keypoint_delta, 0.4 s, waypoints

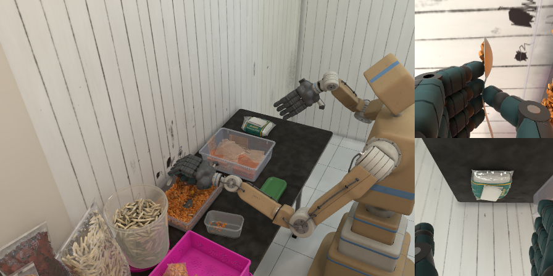R 376 1065 1779, -65 64 40, -52 0 -85, 156, tips 0 -96 181, 43 93 184, 14 93 184, -14 93 184, -43 93 184. L -202 1109 1312, -93 -3 38, -3 100 -1, 0, tips 0 11 178, 43 -10 183, 14 -10 183, -14 -10 183, -43 -10 183. Camera 2031, -4 58 81, 100 6 0

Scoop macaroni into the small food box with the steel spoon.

R500500500 L500499500500500499500500499t500480490i500508496m500510496r500510496l500509496
